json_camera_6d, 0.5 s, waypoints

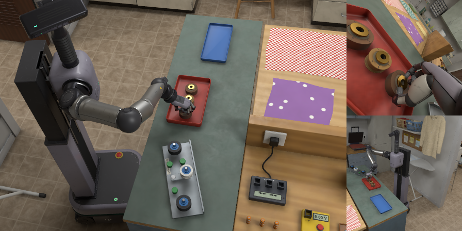R 52 -18 1823, 9 60 80, 98 10 -18, 16, tips 14 20 91, 14 59 92, 5 37 62, -8 34 56. Base. Camera 2381, -7 -60 -80
{"arm": {"position": [0.052, -0.018, 1.823], "rotation": [0.188, -0.794, 0.578, 0.978, 0.100, -0.181], "gripper": 0.016, "thumb": [0.014, 0.020, 0.091], "index": [0.014, 0.059, 0.092], "middle": [0.005, 0.037, 0.062], "ring": [-0.008, 0.034, 0.056]}, "base": [0.000, 0.000, 0.000]}

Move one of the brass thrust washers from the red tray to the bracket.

{"arm": {"position": [0.053, -0.017, 1.823], "rotation": [0.188, -0.794, 0.578, 0.978, 0.099, -0.181], "gripper": 0.000, "thumb": [0.015, 0.027, 0.088], "index": [0.015, 0.050, 0.089], "middle": [0.005, 0.037, 0.058], "ring": [-0.008, 0.034, 0.053]}, "base": [0.000, 0.000, 0.000]}
